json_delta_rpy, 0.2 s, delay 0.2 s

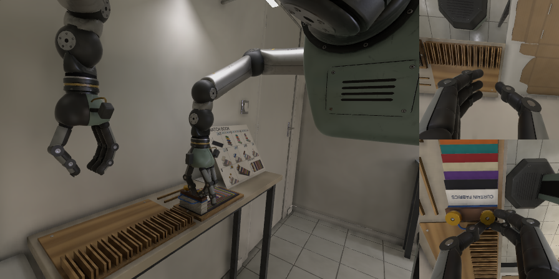R 453 22 905, 0 1 -100, -100 -7 0, 6, tips 0 -15 143, 23 17 146, 0 9 144, -23 77 145. L 484 334 1040, -1 0 -100, -1 100 0, 21, tips 0 20 144, 23 -19 147, 0 -19 147, -23 -18 146. Base. Camera 28 496 1166, 63 -77 -14, -77 -64 5

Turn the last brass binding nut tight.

{"right": {"grip": 0.30, "thumb": {"thumb_x": 0.0, "thumb_y": -0.5, "thumb_z": 0.9}, "index": {"index_x": 0.0, "index_y": -2.1, "index_z": 1.1}, "middle": {"middle_x": 0.0, "middle_y": -1.2, "middle_z": 0.7}, "ring": {"ring_x": 0.0, "ring_y": 6.3, "ring_z": -5.1}}}
